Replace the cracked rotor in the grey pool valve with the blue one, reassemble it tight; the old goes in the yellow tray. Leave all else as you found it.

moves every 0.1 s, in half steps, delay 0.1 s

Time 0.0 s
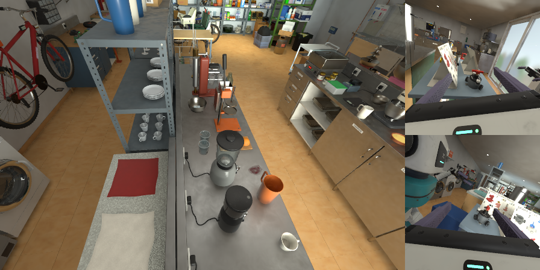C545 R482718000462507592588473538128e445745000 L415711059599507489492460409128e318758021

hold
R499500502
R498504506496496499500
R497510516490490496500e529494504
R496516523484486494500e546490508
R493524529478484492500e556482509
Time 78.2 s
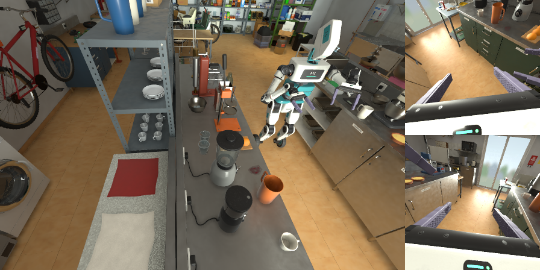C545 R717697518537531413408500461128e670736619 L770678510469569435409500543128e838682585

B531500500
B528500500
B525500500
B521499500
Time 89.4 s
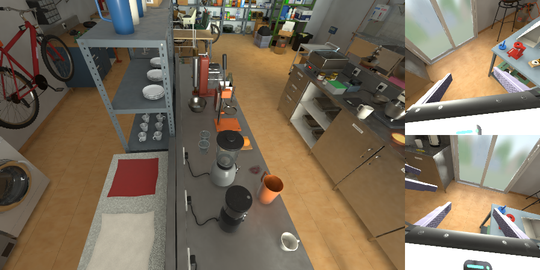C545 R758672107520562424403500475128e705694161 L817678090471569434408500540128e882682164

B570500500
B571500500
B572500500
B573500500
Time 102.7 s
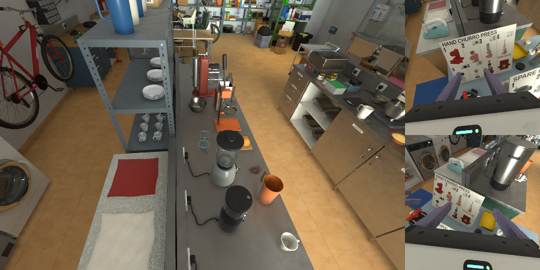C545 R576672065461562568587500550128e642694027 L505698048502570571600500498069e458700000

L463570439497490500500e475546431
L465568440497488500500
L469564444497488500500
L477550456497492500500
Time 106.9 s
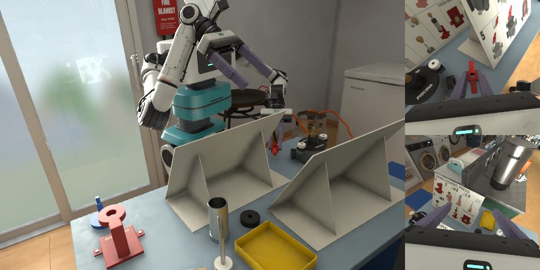C524 R539542429562562452439500421128e464564439 L569633497480572434404500529029e602588614

L496530502500508500500
L498524501
L498512501
hold
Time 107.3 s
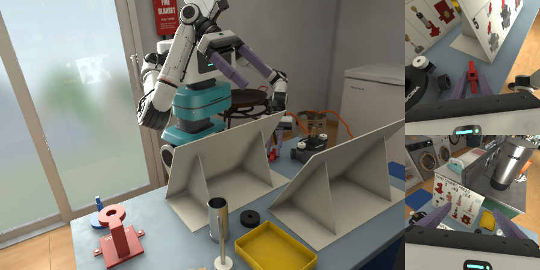C524 R539542429562562452439500421128e464564439 L567640497475572435407500536029e601588614

hold
hold
L500502500500500500527
hold
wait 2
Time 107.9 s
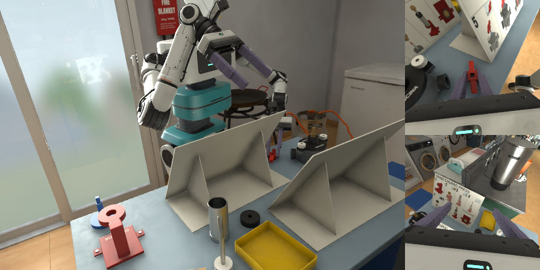C524 R539542429562562452439500421128e464564439 L567641498475572435407500536037e601589614

hold
hold
L503488505
L505468515
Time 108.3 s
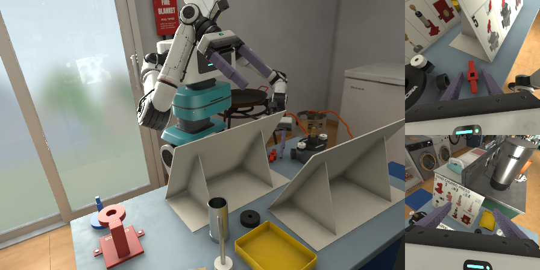C524 R539542429562562452439500421128e464564439 L567641498475572435407500536056e601589614

L511456517505502497486
L513456513513506495500
L517456503519510493500
L521456492526516489500e533470427
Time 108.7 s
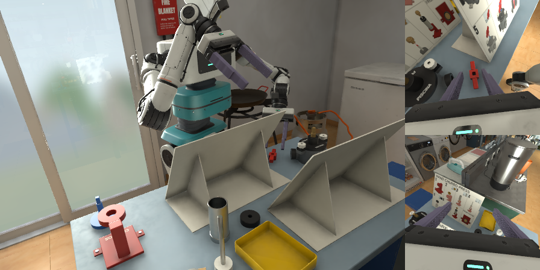C524 R539542429562562452439500421128e464564439 L570631501475577441408500538056e604584615

L525456483529518486500
L529456478530518485500
L531460478529518483500
L534460474529518481500
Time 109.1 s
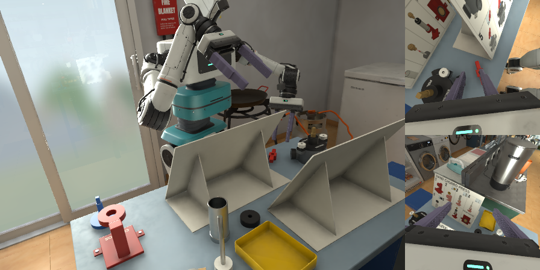C524 R539542429562562452439500421128e464564439 L576621497478590462414500551042e610577596

L535464471529518481500
L537466468526516480500
L541474466526516480500
L543482465523518479500
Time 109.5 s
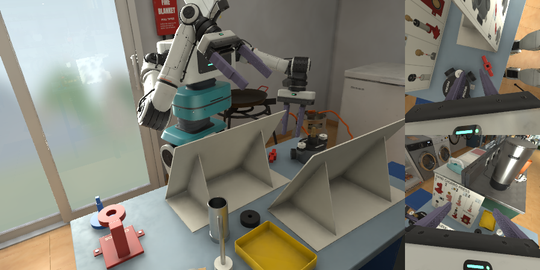C524 R539542429562562452439500421128e464564439 L584614490488598485421500562042e611567574

L538492469520516481500
L530500476514510484500
L520504486508506489500
hold
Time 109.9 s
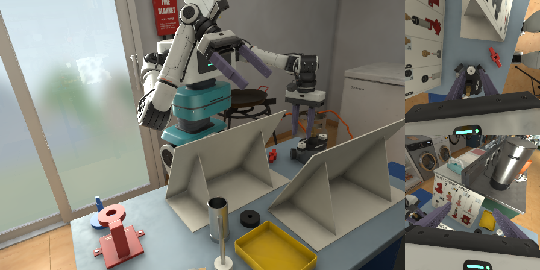C524 R539542429562562452439500421128e464564439 L591612484499600500428499570042e606559558

hold
hold
L499516498
L499532498
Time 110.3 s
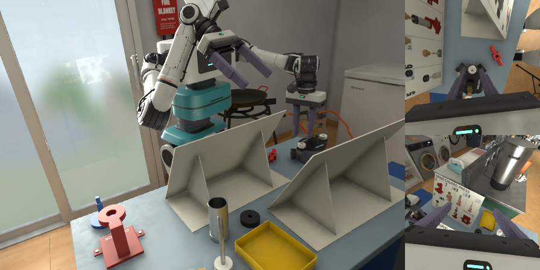C524 R539542429562562452439500421128e463564439 L592613484500600500429500570042e606558556

L499538498
L499536498
L500532500
L500524500500498500480
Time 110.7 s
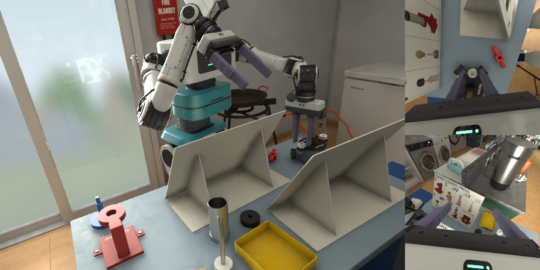C524 R539542429562562452439500421128e463564439 L591621484500600500429500570042e605562557

L500514500
L500508500
hold
hold
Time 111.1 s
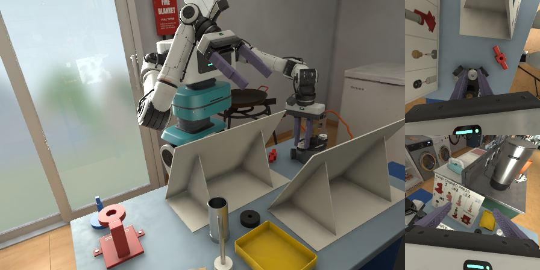C524 R539542429562562452439500421128e463564439 L591623484500600500428500569028e605563557

hold
L500502500500502500494
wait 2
L500502500500480500490
L500502500500454500500
L500502500500430500500
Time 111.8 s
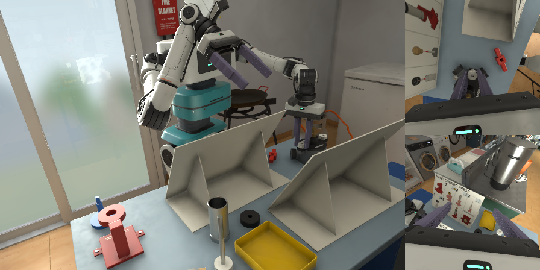C524 R539542429562562452439500421128e463564439 L592623484500600500421500561027e604563557

L500502500500410500500
L500502500500402500500
L500502500500400500500e492522502
L500502500499400498500
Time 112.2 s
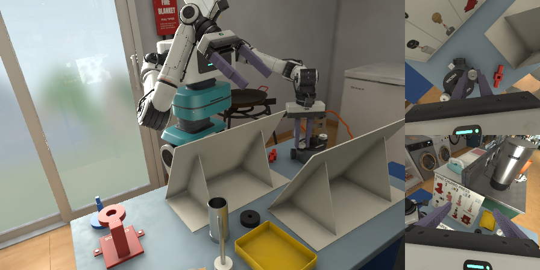C524 R539542429562562452439500421128e463564439 L592623484500600500400500498027e604565557

L500502500499400498500
L500502500499398498500
L498502501499398498500
L498502501500400500500e498504501
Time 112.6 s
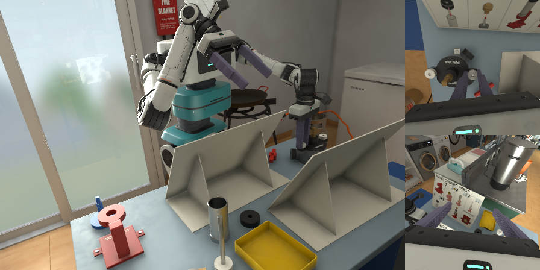C524 R539542429562562452439500421128e464564439 L592623484500600500429500429027e602569557

L498502501500400500500
L497502499500400500500e497504499
L497502499500400500500e502496499
L497502499500400500500
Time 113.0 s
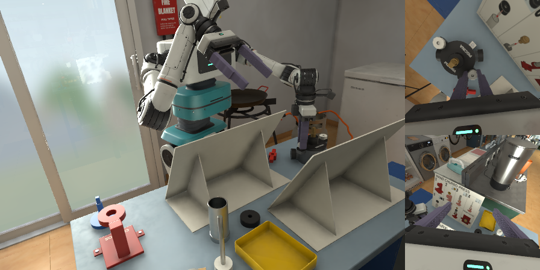C524 R539542429562562452439500421128e463564439 L592623484500600500498500400027e601570557

L497502499500400500500e499500498
L497502499500402500500
L497502499500404500510e497504499
L499502498500422500500
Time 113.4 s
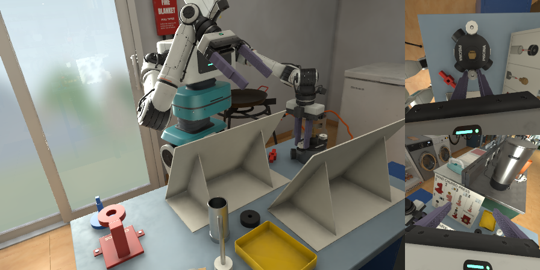C524 R539542429562562452439500421128e463564439 L592623484500600500567500426027e601570557

L499502498500448500500
L499502498500492500500
L499502498500538500500
L500500500500574500500
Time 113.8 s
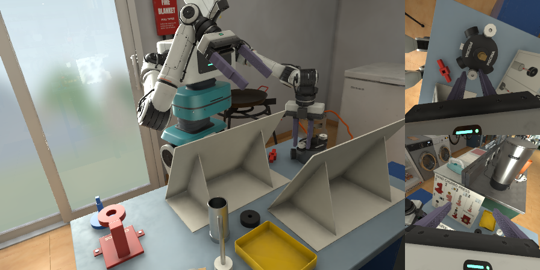C524 R539542429562562452439500421128e463564439 L591624484500600500582500443037e601571557

L500498500500596500500
L500498500500606500500
L500500500500608500500
L500500500500608500500
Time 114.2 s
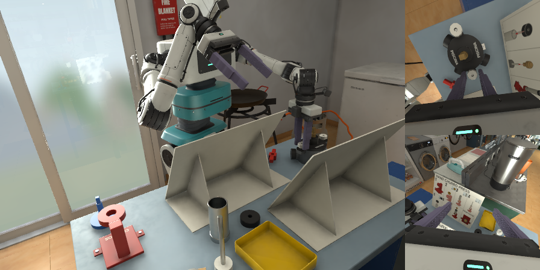C524 R539542429562562452439500421128e463564439 L591624484500600500523500403037e603568557

L500500500500608500500
L502500499500608500500
L500500500501608502500
L500500500500606500500
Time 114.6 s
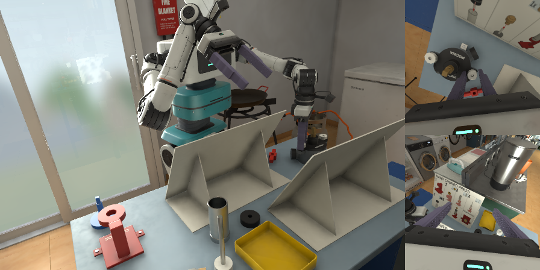C524 R539542429562562452439500421128e463564439 L592624484500600500443500418037e604564557

L500500500500606500500
L500500500500608500500
L500500500500608500500
L500500500500608500500
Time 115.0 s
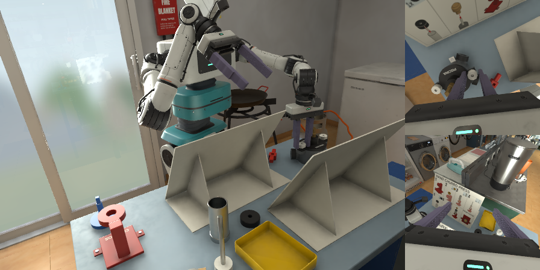C524 R539542429562562452439500421128e463564439 L592624484500600500401500486037e605561557

L500498500500608500500
L500500500500608500500
L500500500501608502500
L500500500501608502500
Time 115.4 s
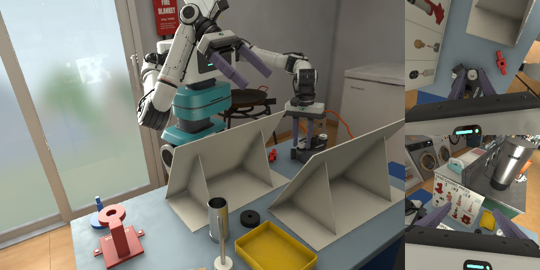C524 R539542429562562452439500421128e463564439 L591624484500600500423500564037e606558558

L500500500500606500500
L500500500500606500500e500500500
L500500500500608500500
L500500500500608500500
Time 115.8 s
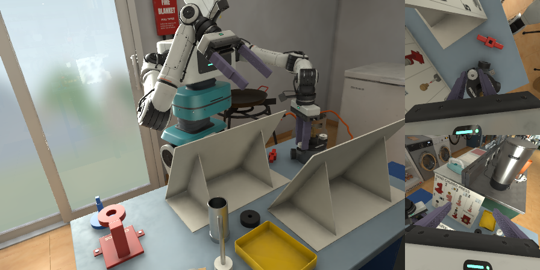C524 R539542429562562452439500421128e463564439 L592624484500600500495500600037e607556557

L500500500500608500500
L500500500500608500500
L500500500500608500500
L500500500500608500500
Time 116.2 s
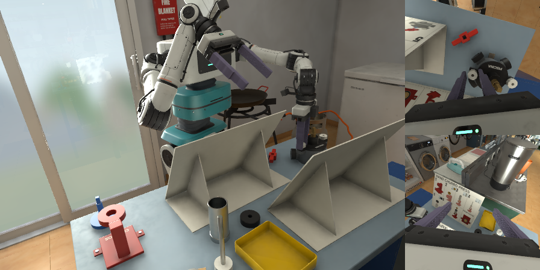C524 R539542429562562452439500421128e464564439 L592624484500600500570500571037e607555557

L500500500500604500485
L500500500500584500500
L500500500500560500500
L500500500500532500500
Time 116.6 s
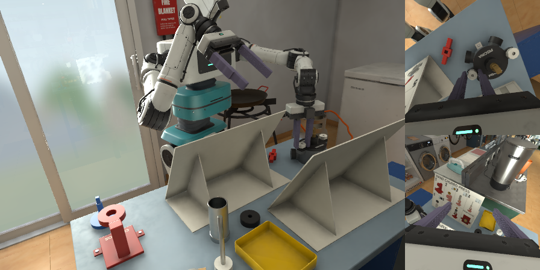C524 R539542429562562452439500421128e464564439 L592624484500600500600500509028e607553557

L500500500500510500500
hold
hold
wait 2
L500500500500478500500
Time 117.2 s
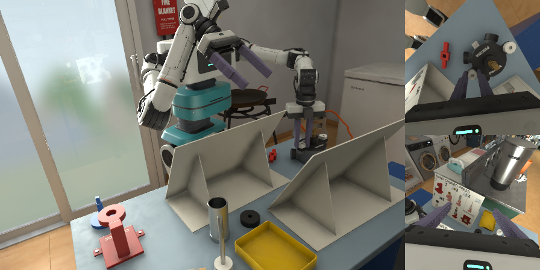C524 R539542429562562452439500421128e464564439 L592624484500600500600500499028e607553557

L500500500500450500500
L500500500500424500500
L500500500500404500500
L500500500500394500500
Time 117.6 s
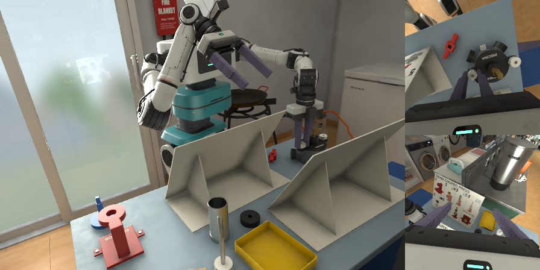C524 R539542429562562452439500421128e464564439 L592624484500600500590500543028e607554557

L500500500500392500500
L500500500500392500500
L500500500500394500500
L499500498500394500500
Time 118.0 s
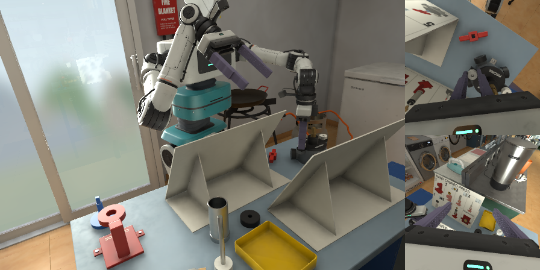C524 R539542429562562452439500421128e464564439 L592624484500600500530500596028e607555558

L499500498500392500500
L499500498500392500500
L499500498500394500500
L499500498500394500500e496516500
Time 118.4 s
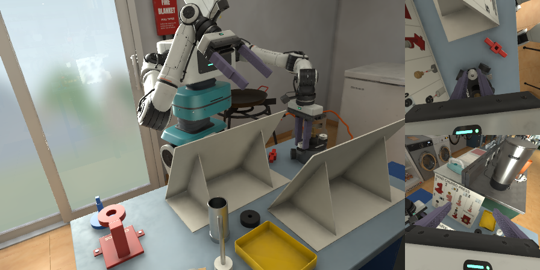C524 R539542429562562452439500421128e464564439 L592624484500600500450500587028e607556558

L499498498500392500500
L499498498500392500500
L499498498500392500500
L499498498498392501500
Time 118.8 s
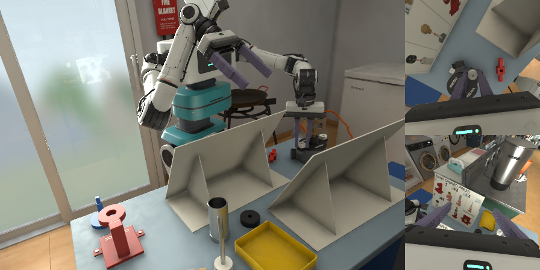C524 R539542429562562452439500421128e464564439 L592624484500600500402500522028e606559557

L499498498498392501500
L499498498500394500500
L499498498500394500500
L499498498499392498500
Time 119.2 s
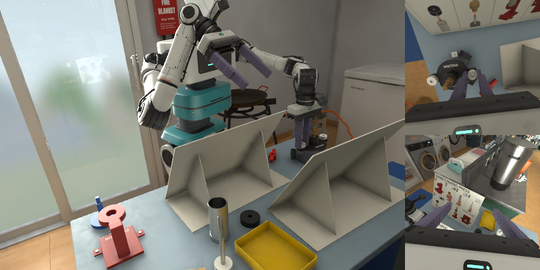C524 R539542429562562452439500421128e464564439 L592623484500600501418500443028e605562557

L499498498499392498500
L499498498500394500500
L499498498500394500500
L499498498500392500500e491520500
